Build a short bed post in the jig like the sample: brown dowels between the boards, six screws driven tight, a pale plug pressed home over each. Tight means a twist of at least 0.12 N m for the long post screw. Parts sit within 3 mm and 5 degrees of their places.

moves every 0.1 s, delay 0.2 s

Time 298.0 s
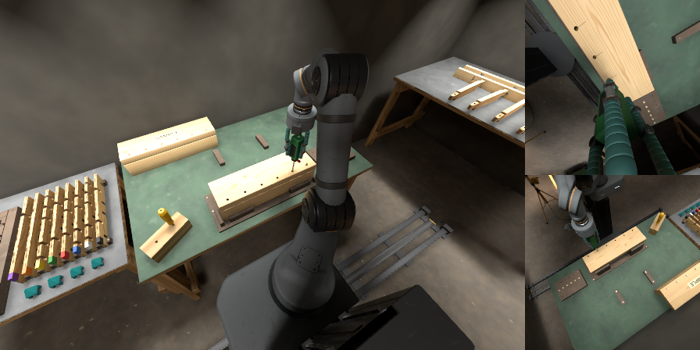C552 R528651400500600501435500576049e531551348

R500508500
hold
R500509500
hold
hold
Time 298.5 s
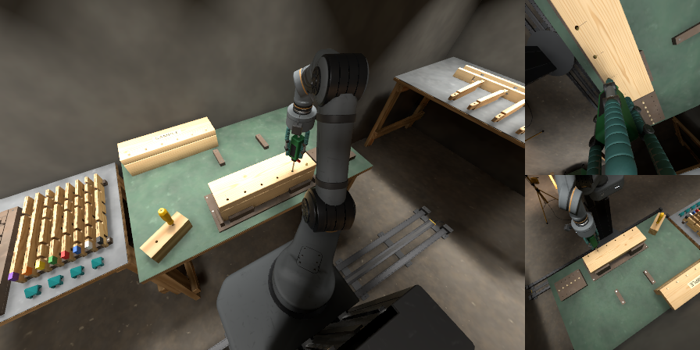C552 R528651400500600501434500575049e531551348

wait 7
R500507500499500501500
R500506500499498501500
R499505500500497500500
R499502500500497500500
R500493500
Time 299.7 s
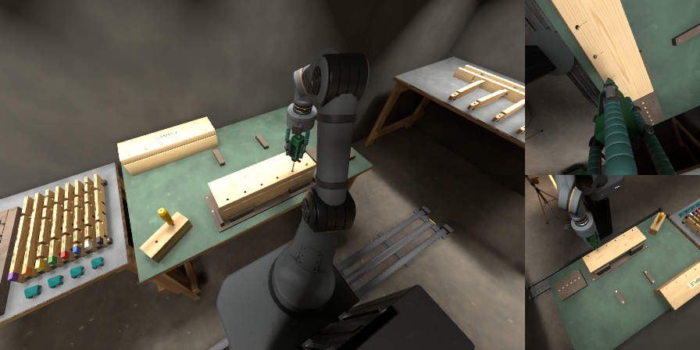C552 R528651400500600501433500574049e532551348

R502482501
R512476506500503500500
R524479512500507500500
R534486518500510500500
R537494521500510500500
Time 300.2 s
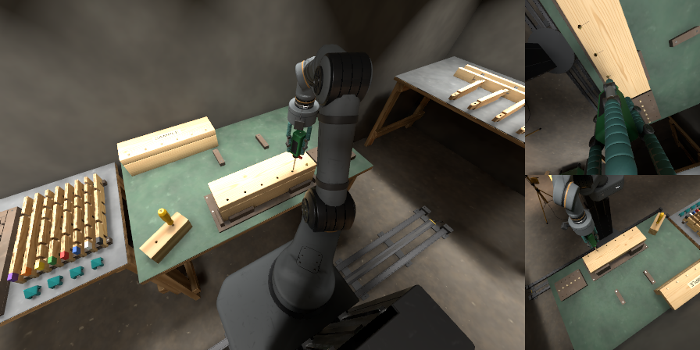C552 R530645401500600501432500573049e532550346

R528502516500508500500
R516508508501505499500
R506506503
hold
hold
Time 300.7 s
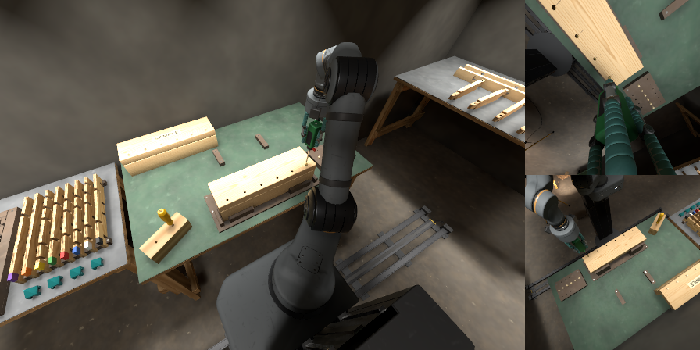C552 R545643409500600500444500583049e539554352

R500500500
R500502500
R500508499
R499511499
R499509500
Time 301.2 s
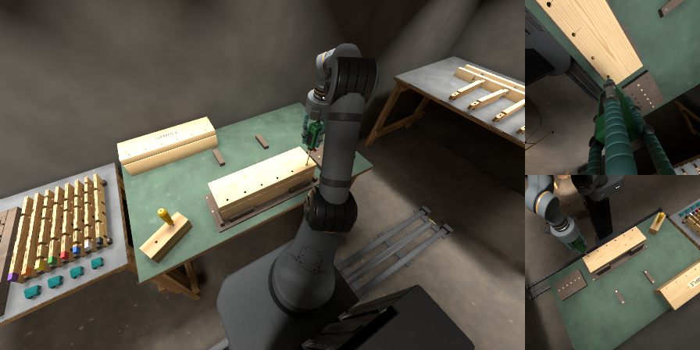C552 R545644409501600501444500583049e539554352

R500510500
hold
R500511501
hold
R500511500
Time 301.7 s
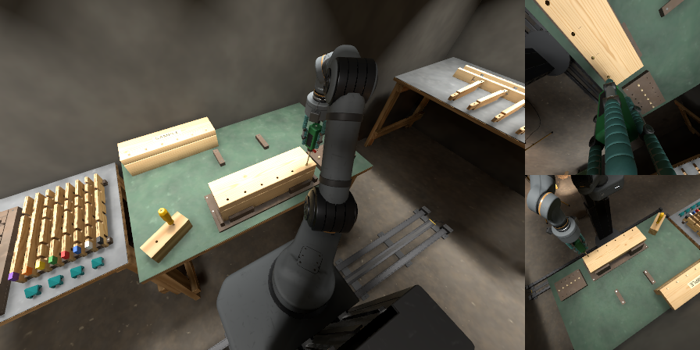C552 R545645410501600501444499583049e539555353

R500511500
R500511500
R500511500
R500511501
R500511501
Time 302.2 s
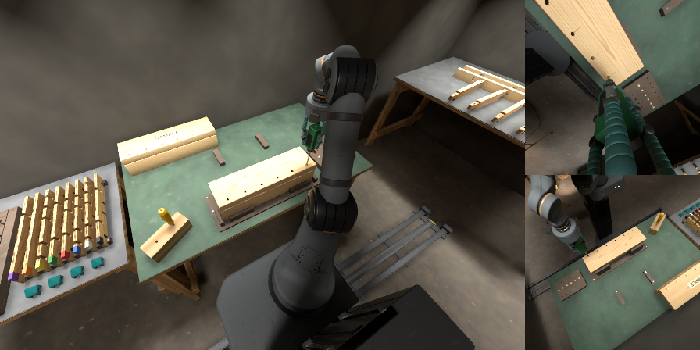C551 R545646410501600502444499583049e539555354

hold
R500510500
R500510500
R500510500
hold
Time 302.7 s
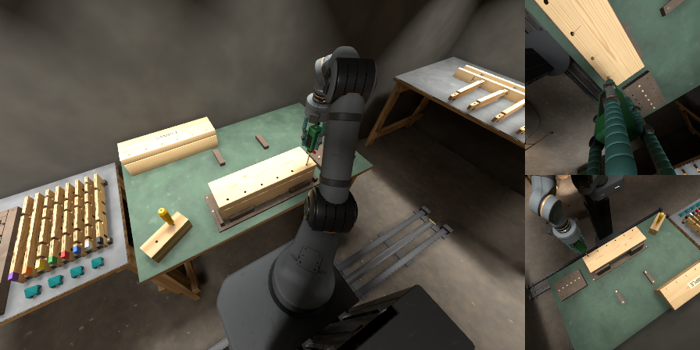C552 R545647410501600501444499583049e539555354

R500510500
hold
R500509500
hold
R500510500
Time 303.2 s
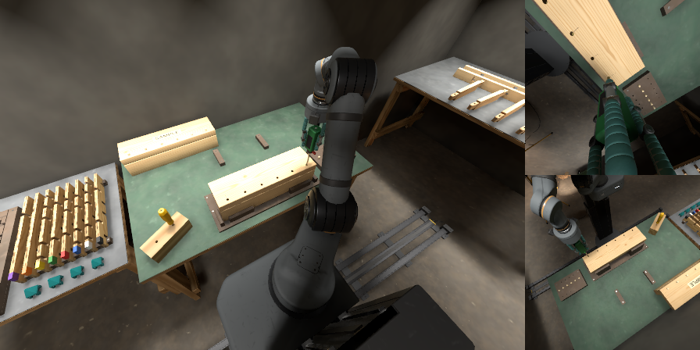C552 R545648410501600502444499583049e539555354

hold
R500510500
R500510501
R500510501
R500510500
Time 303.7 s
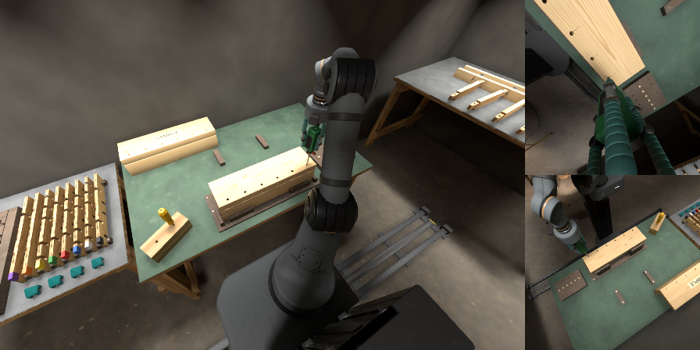C552 R545648410501600502444499583049e540555354

R499510500
R500510500
R500510500
hold
R500509500
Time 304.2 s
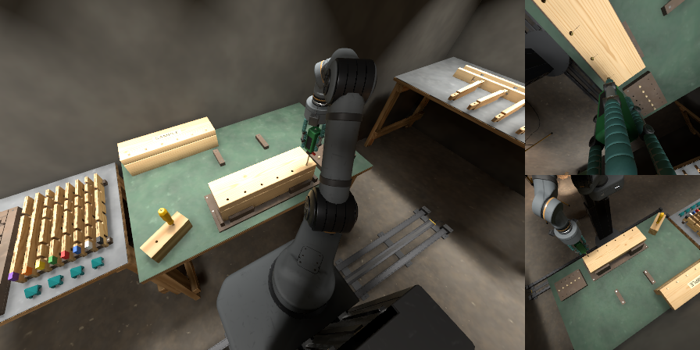C552 R545649410501600502444499583049e540555355

R499509500
R499509500
R499509500
hold
R500509500
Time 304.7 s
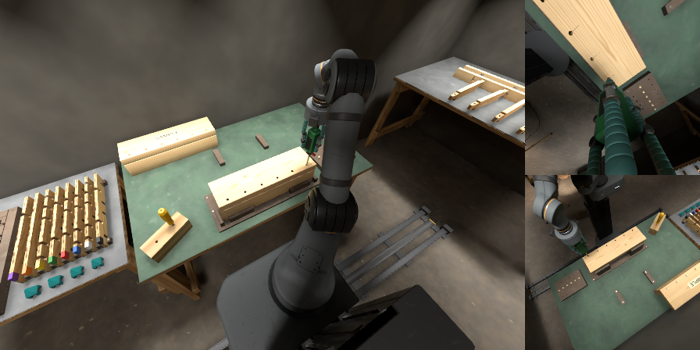C552 R545650410501600502444499583049e540556354

hold
R500508500
R500509500
hold
hold
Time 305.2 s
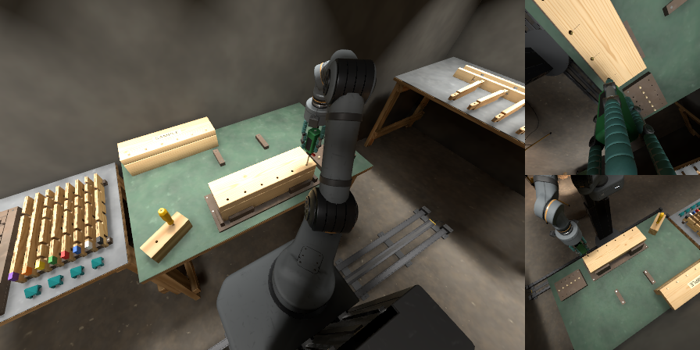C552 R545651410501600502444499583049e540556355

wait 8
R499508500499499501500
R499507500499497501500
R499506500499496500500
R499503500499497500500
R499494500
R499481500499499501500
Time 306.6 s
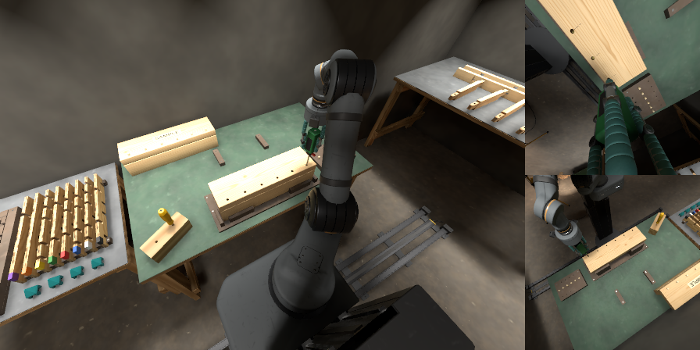C552 R545651410501600501440500580048e540556355

R498466499500499501500
R496458497500498500500
R490455494500498499500
R483453491500498500500
R476454487500498500500
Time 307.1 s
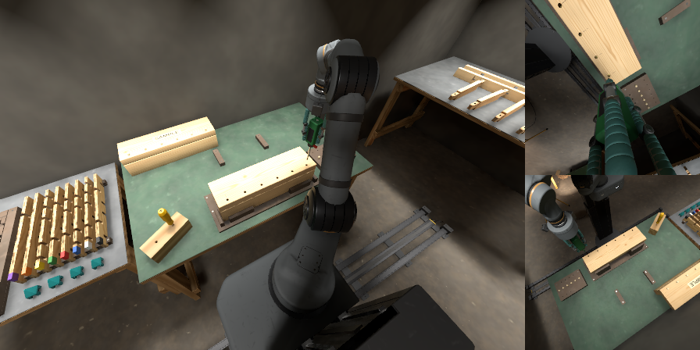C552 R544636408500600501438499579048e539553351

R472457484499498500500
R466463481499497500500
R461469480499497500500
R458474478499497500500
R456478476
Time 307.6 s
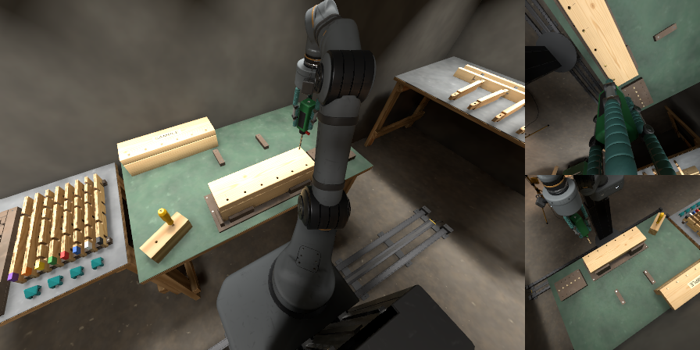C552 R529613400500600501435499576048e531547342

R455483475500498500500
R454486474500497500500
R453489474499497500500
R453492474499498500500
R453494475499498500500
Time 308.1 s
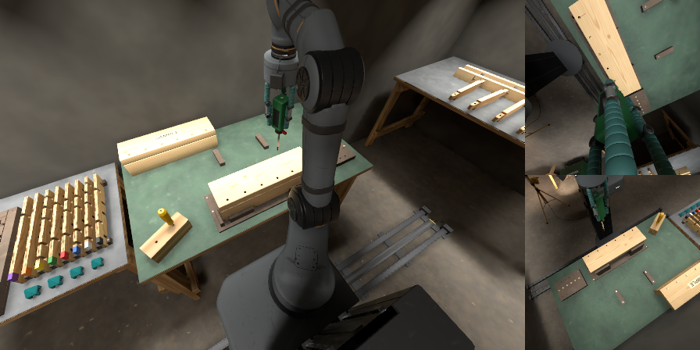C552 R505603387500600502431499573048e521543332

R454496474499498500500
R453499473500498501500e486499492
R453501473500497501500
R454502474500497501500
R454503475500498500500
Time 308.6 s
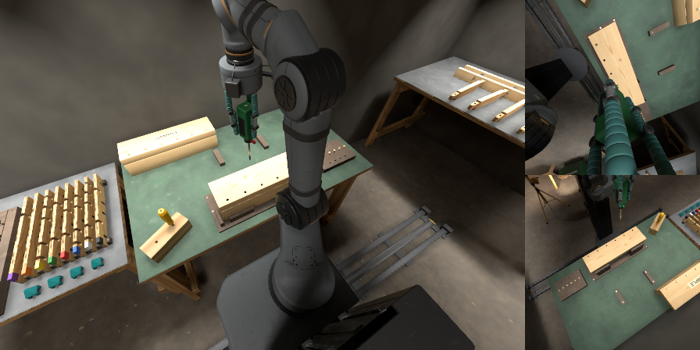C552 R479601372501600501429500570048e512542325

R453506474499498500500
R454507474499497501500
R455508475500497501500
R455510475
R455512474500498500500
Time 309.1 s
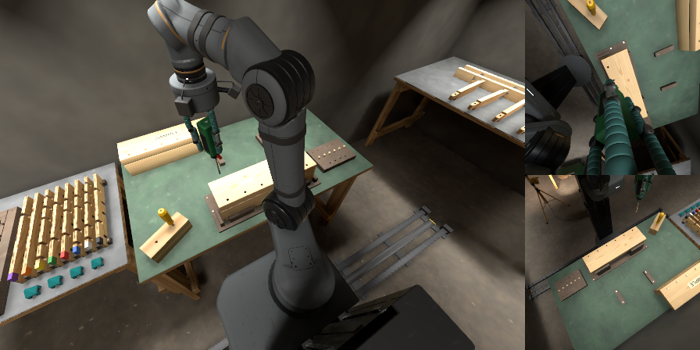C552 R454605358501600501425500566048e500542323

R455513475500497501500
R456515476500497501500
R457517476500498501500
R457519477500498501500
R457520477500497501500
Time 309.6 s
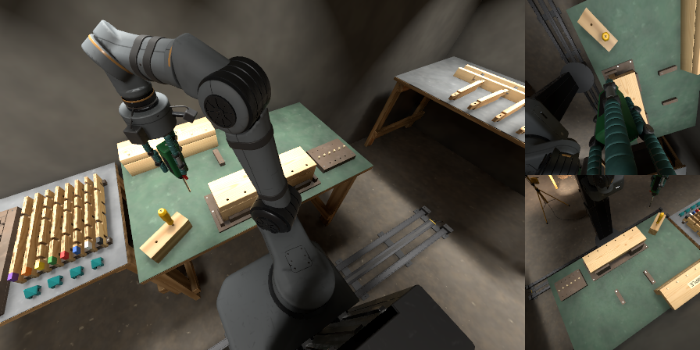C552 R429612344501600501422500563048e484544321

R458523477500497501500
R460525478500498501500
R462528480500498501500
R464531481500497501500
R466535483500497501500
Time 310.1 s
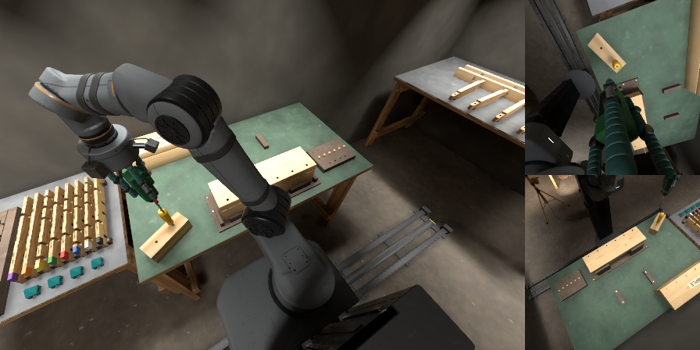C552 R406626332501600501420500560048e464549318

R470539484500498501500
R477543488500498501500
R484544492500498501500
R491537496500498502500
R497526499
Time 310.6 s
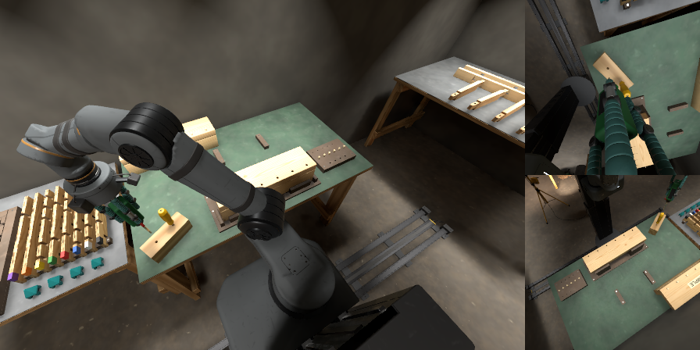C552 R391647323502600501417501556048e447559314

R500512502
hold
R501499501
hold
R500500500
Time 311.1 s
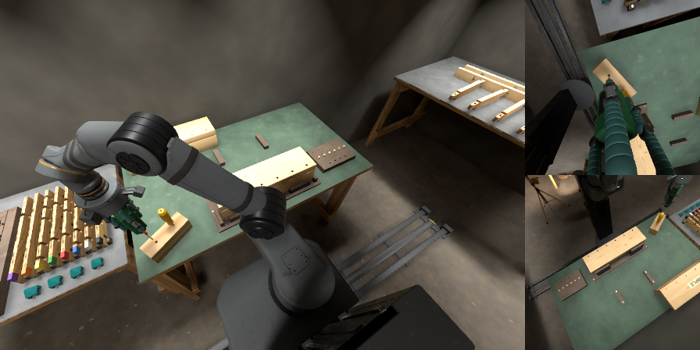C552 R388657322500600501417499555048e443563314

R500508501
R501517502
R501523502
R501526501
R501526500
R500525499
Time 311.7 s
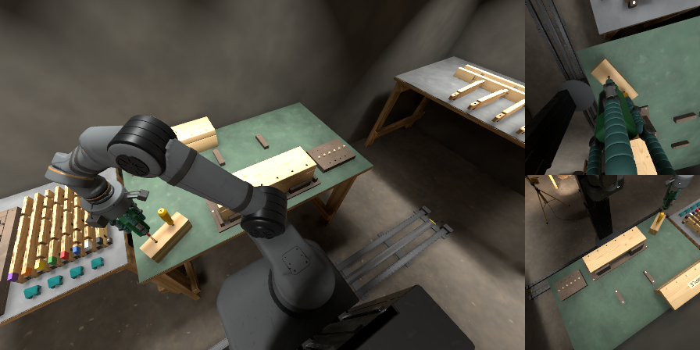C552 R389664322500600501417499555048e442566315

R500522499e494515502
R500518500
R501513501
R501509500
hold
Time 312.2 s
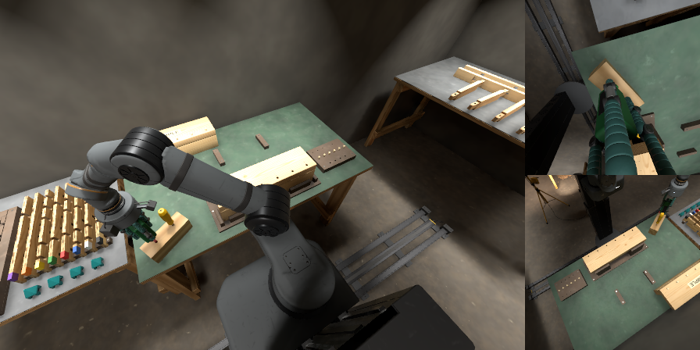C552 R389678322500600501417499555048e438573316

R500502500
hold
hold
R500499500
hold
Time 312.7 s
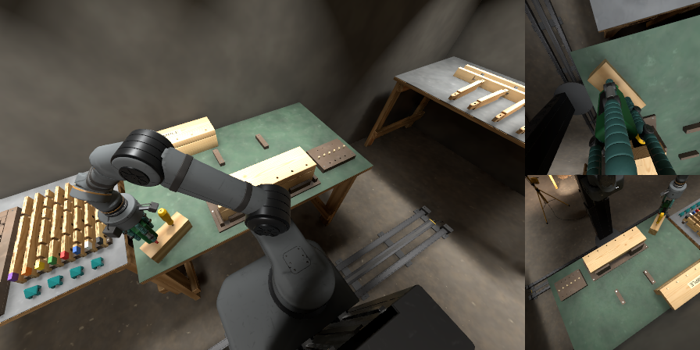C552 R388680322500600501417499555048e437574316

hold
hold
R500500500500500500523
hold
hold
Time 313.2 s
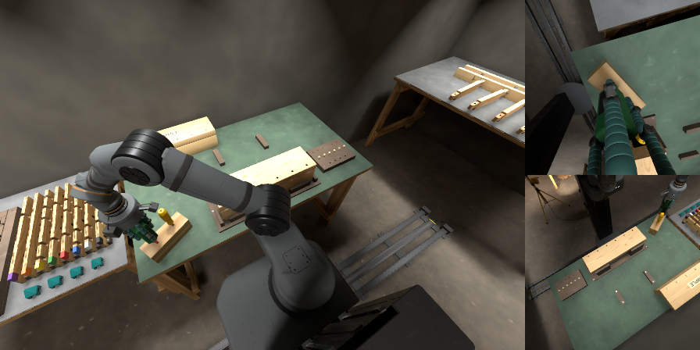C552 R389680322500600501417499555048e438574316

hold
hold
hold
hold
hold
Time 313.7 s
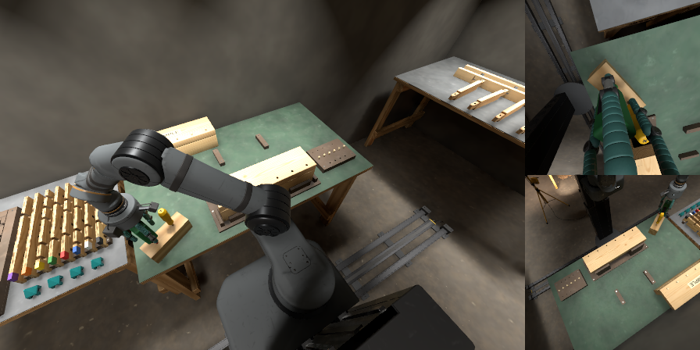C552 R389680322500600501417499555072e438574316

R500492500
R500482500
R500469500
R500460500
R500457500
R500459500500500499500
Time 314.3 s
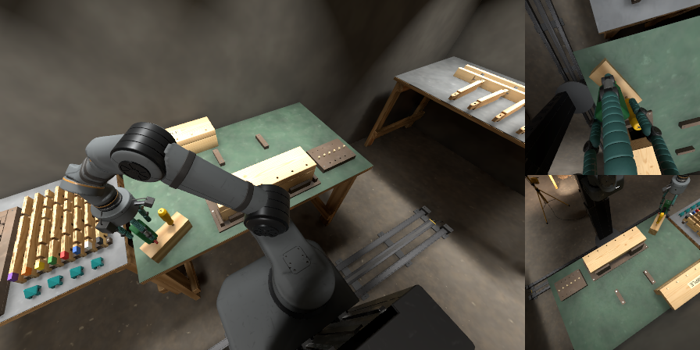C552 R389670322499600501417499555072e440570316

R500467500
R500478500
R500490500
R500497500
hold
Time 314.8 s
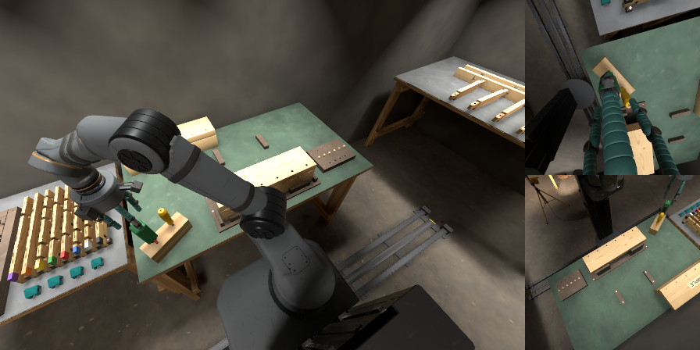C552 R389652322500600501417499555072e445562315

hold
B500498500
B500491500
B499480500
B499470500
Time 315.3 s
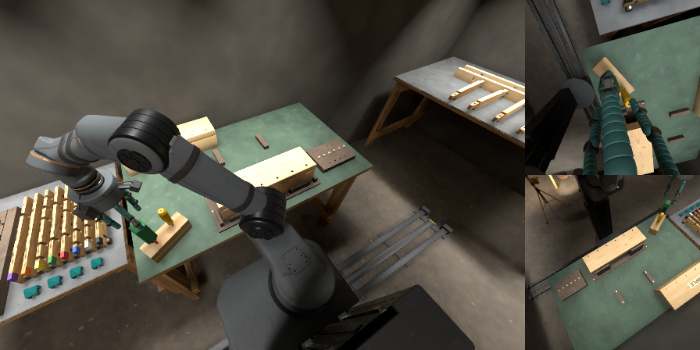C552 R389652322500600501417500555072e445562314

B501461500
B500453499
B499446499
B500441500
B500436500
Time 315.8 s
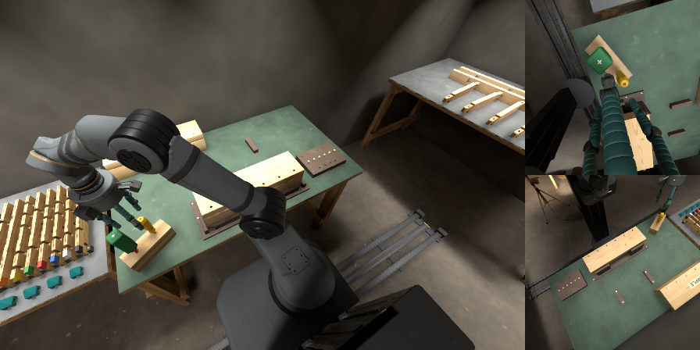C552 R389652322501600501417500555072e442562313

B500434500
B500433500
B500434500
B500436499
B500440499
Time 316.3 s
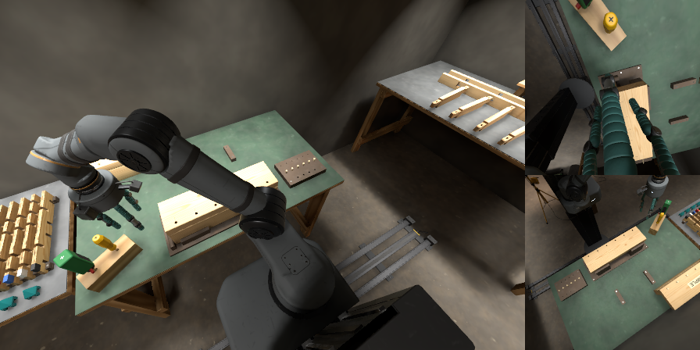C552 R389652322500600501417500555072e441562312

B500445500
B500453500
B500461500
B500469500
B500479500
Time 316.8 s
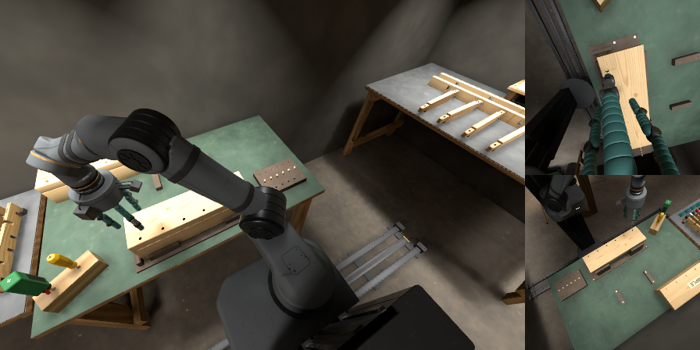C552 R388652322500600501417499555071e442562313

B500489500
hold
hold
hold
hold
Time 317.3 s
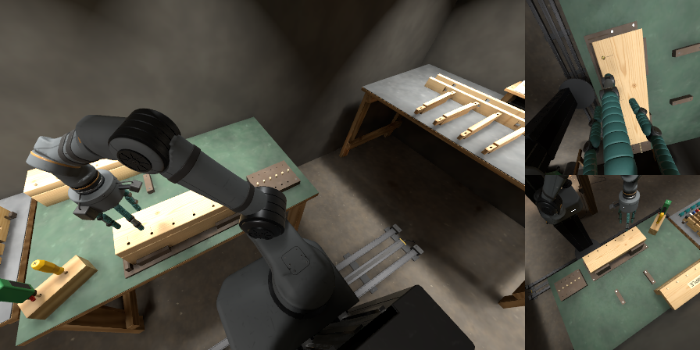C552 R389652322500600501417499555071e445562314

hold
R509500507500501500460
R519500514500502500460
R531499523500504500460
R539499529500505500460
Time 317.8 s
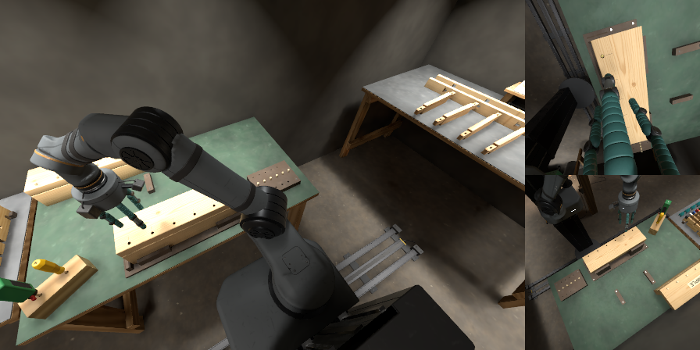C552 R392652324500600501417500556069e446561315

R541500531499505500462
R541501531499505500500
R541502532500505500500
R541502532500505499500
R542503531500505499500
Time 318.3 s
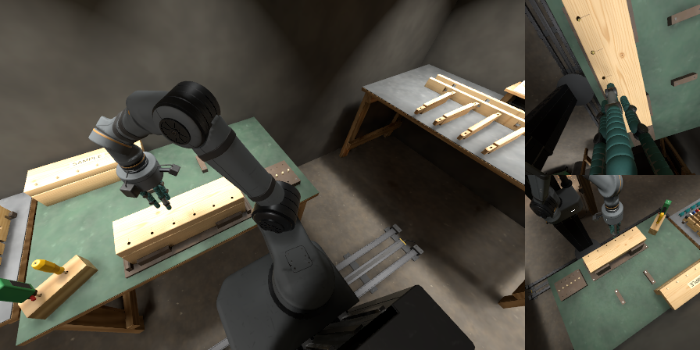C552 R412652340499600501423499563027e462554323

R542505531500505499500
R541506531500505500500
R540506531500505500500
R541508531500506499500
R540509531500506499500
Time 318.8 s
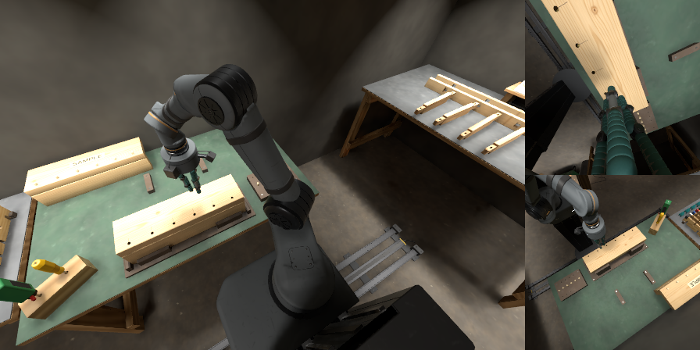C552 R435655358499600501429499570020e478551332

R540511531500505500500
R540512531500505500500
R540514530500505500500
R539517530500505500500
R538520529500505500500
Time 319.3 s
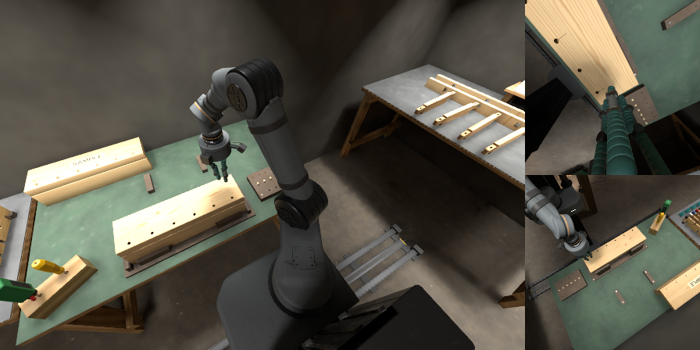C552 R457660375500600500437500577020e490552341

R536522528500505500500
R535525527501505500500
R533529526501505499500
R529535523501505500500
R525540519501505500500
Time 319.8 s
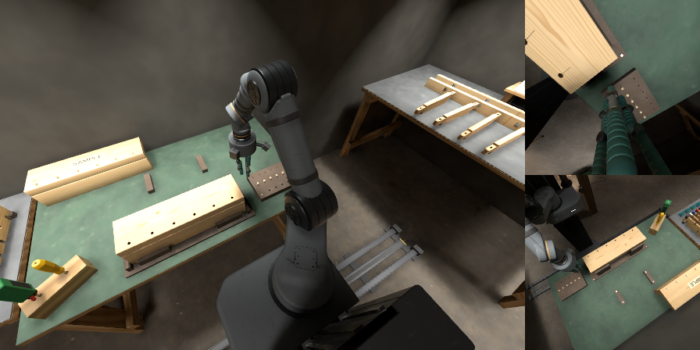C552 R477673391500600500444500583020e499557353

R519543514501505500500
R512544510500505500500
R506537505500504500500
R502527502501502500500
R500513500
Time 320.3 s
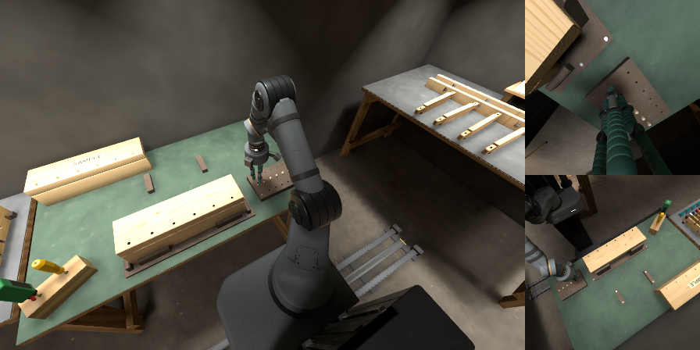C552 R488696399500600499452501588020e502572368

hold
hold
R500500500
R500501500
R499502500
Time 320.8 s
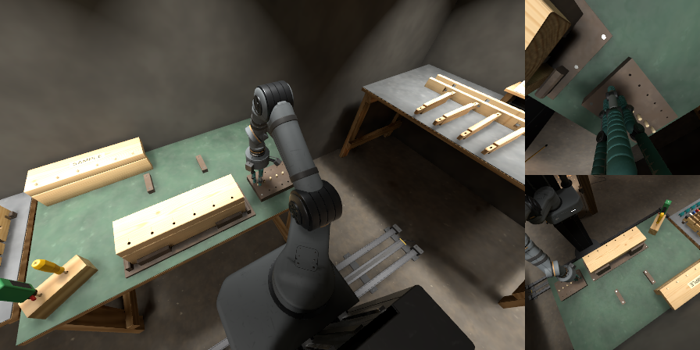C552 R489701399500600500453500588020e501577371

R498504499
R498507499
R499509500
R500507501
R500504500
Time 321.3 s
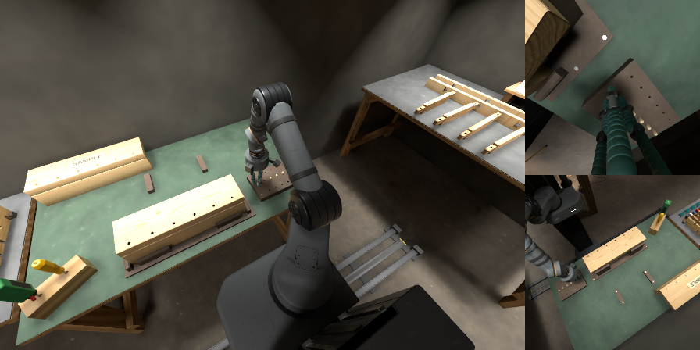C552 R488703399500600500453500588020e500578371

R500501500
hold
R500500500500501500480
Re503503498
R500500500500500500500
hold
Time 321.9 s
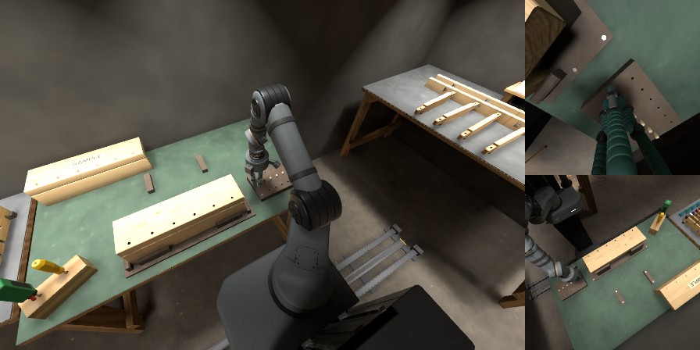C552 R488705399500600500454500589019e500580372

R500500500
hold
hold
hold
hold
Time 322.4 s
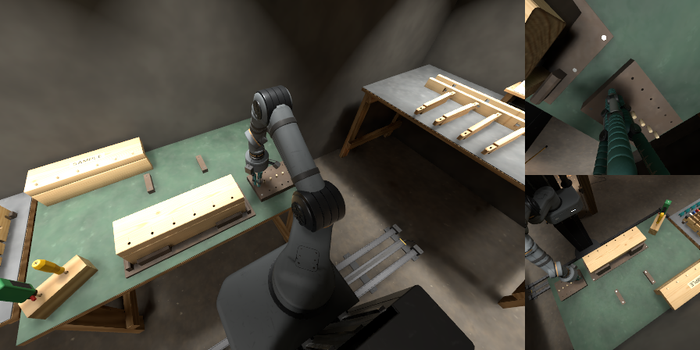C552 R488705399500600500454500589008e501581372

hold
R500489500
R500478499
R497469495
R492463489
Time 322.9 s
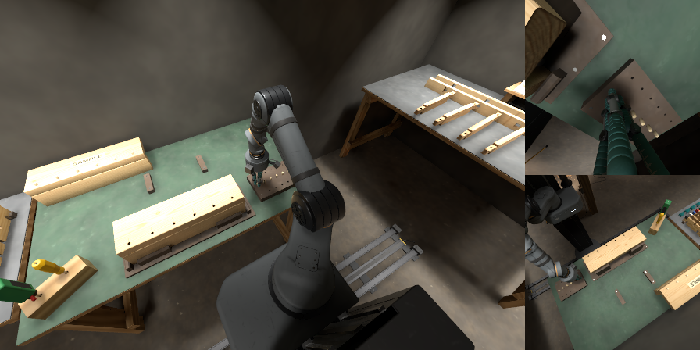C552 R488703399500600500454500589008e501579371

R486461482
R481461474499499499500
R477464469
R475467465499499500500
R474471463499499500500
